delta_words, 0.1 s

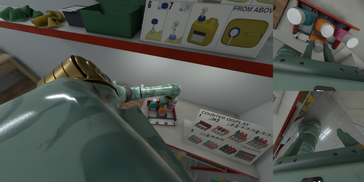R 399 604 -113, 0 100 0, 55 0 -84, 110. L 216 619 340, -1 100 1, 99 1 11, 31. Base. Head 57 51. Camera 791, 0 78 62, 100 0 0

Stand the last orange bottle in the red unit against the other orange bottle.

R right 0 L right 1 down 1 close 10 B500500500 E500500
